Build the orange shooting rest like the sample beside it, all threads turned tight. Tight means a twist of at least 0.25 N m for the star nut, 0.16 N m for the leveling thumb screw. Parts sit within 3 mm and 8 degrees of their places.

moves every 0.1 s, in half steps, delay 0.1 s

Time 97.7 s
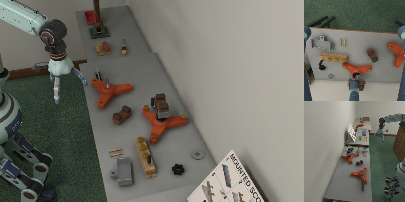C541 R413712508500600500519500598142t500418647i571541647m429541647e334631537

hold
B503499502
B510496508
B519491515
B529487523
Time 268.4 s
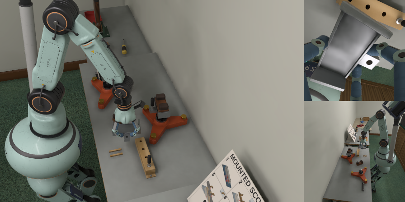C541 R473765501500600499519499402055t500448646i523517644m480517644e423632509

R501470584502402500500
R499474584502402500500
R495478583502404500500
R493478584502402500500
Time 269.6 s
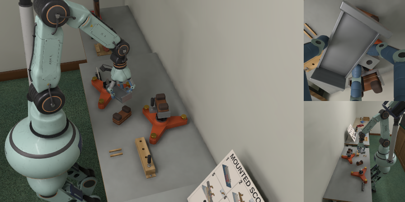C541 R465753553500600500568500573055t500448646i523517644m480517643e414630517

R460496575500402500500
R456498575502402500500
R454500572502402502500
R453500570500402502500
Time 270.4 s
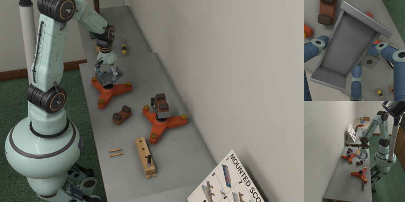C541 R446753585500600500433501574056t500448646i524517645m480517643e416633528

R443514560500404500500
R441518557500406502500
R442524551502418502500
R448530544502430500500
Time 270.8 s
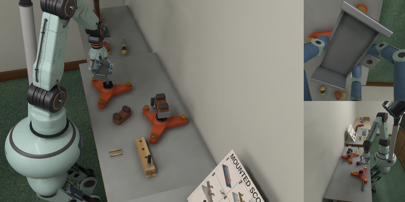C541 R434757598500600499401500512056t500448646i524517645m480517643e415635537

R461534533502450500500
R475536521500470500500
R488534510500486500500
R498526502502496500500
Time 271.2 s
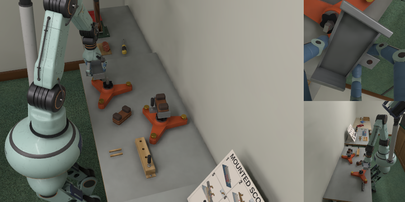C541 R425765606500600500404500473056t500448646i524517645m480517643e414639547

R500514498
hold
R500498500
hold
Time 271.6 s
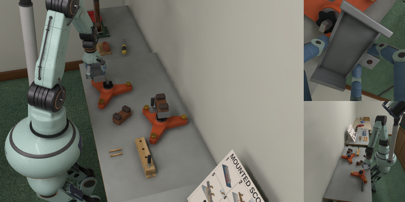C541 R424768606500600500404500471056t500448646i524517645m480517643e415640549

R502498500
R513498505498500498500
R529498510
R542500513499502496500
R548502514497502495500
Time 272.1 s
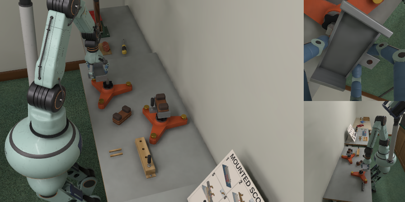C541 R429768607501600500404501471056t500448646i524517645m480517643e416641550

R542502513497502495500
R531502510499500496500
R515502505
hold
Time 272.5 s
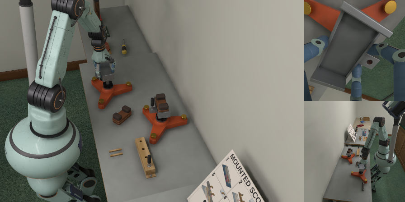C541 R437769610503600498404503472056t500448646i524517645m480517643e419644553

hold
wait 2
R500498500
R500502500
R500506500
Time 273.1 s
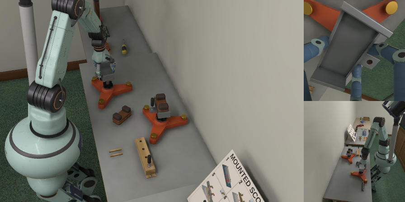C541 R437770610504600498404503472056t500448646i524517645m480517643e419644553

R500508500
R500508500
R500508500
R500508500
